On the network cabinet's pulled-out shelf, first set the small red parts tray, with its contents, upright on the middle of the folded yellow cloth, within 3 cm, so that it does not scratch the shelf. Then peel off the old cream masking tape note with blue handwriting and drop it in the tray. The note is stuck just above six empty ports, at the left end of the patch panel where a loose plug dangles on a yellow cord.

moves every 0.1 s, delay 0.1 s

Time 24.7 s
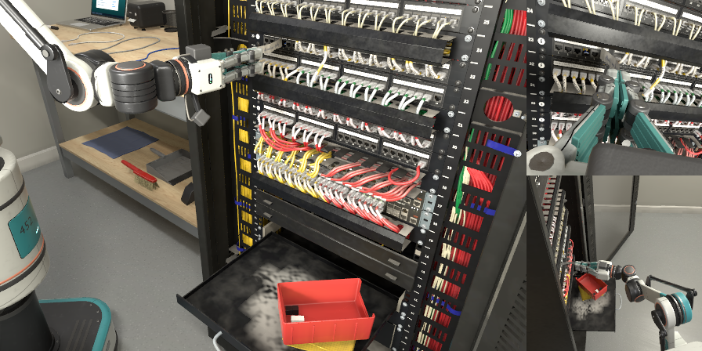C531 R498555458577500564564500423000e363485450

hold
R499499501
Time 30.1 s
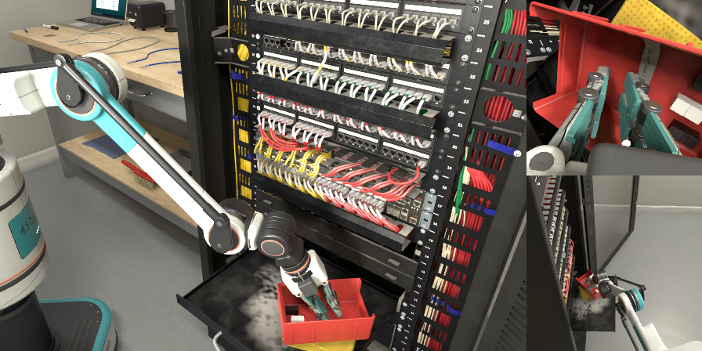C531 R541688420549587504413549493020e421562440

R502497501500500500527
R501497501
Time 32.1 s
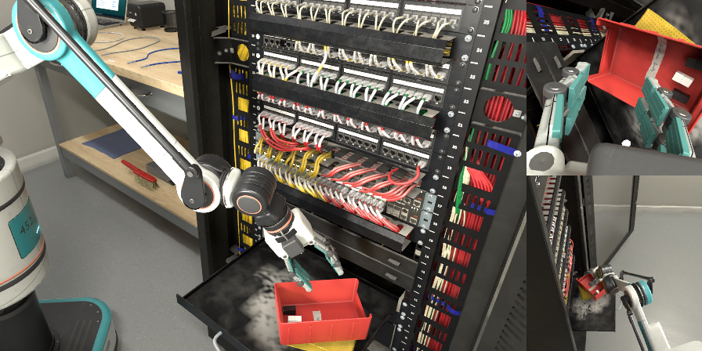C531 R533656419555583505417556493065e411531441

R491472500501500496500
R494481500
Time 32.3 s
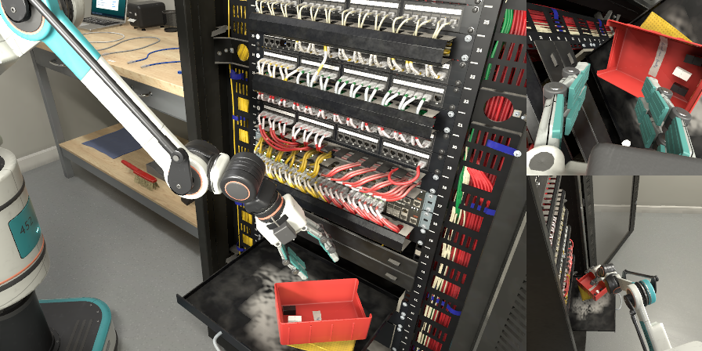C531 R530647419558581505419559493065e407524441

R497490499500500499500
hold
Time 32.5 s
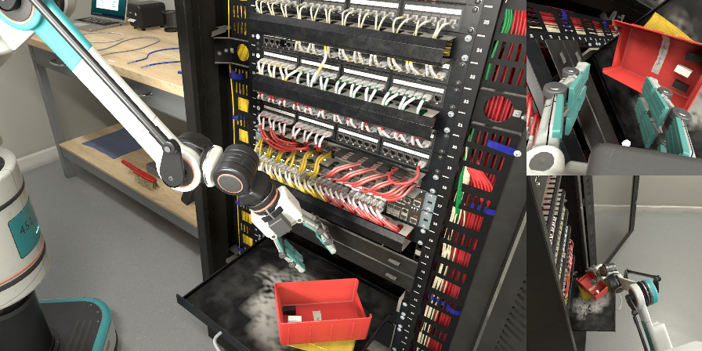C531 R529643419560580505420560493065e404521441

hold
hold
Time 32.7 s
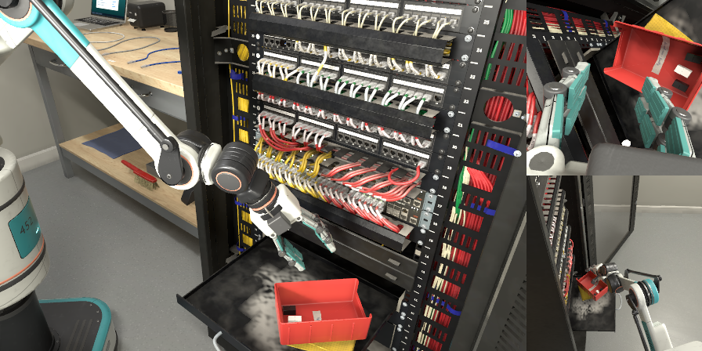C531 R529643419560580505420560493065e404520441

R499498501
hold
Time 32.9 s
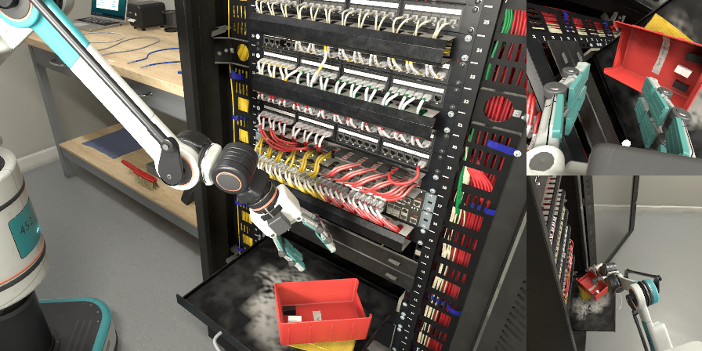C531 R529643419560580505421560493065e404520441

hold
hold
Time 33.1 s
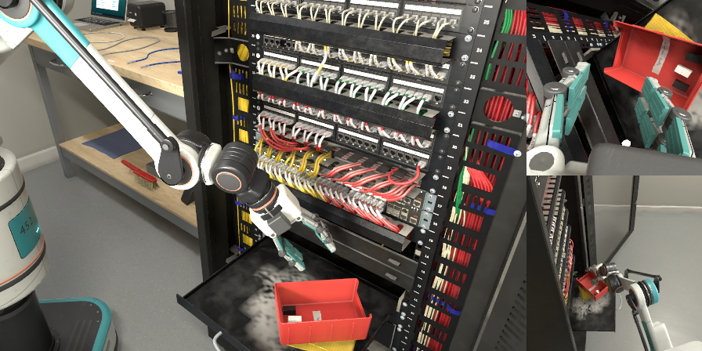C531 R529643419560580505421560493065e404520441

hold
hold
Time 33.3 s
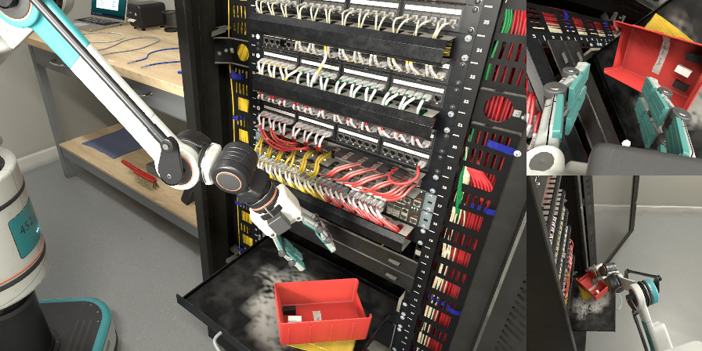C531 R529643419560580505421560493065e404520441

done
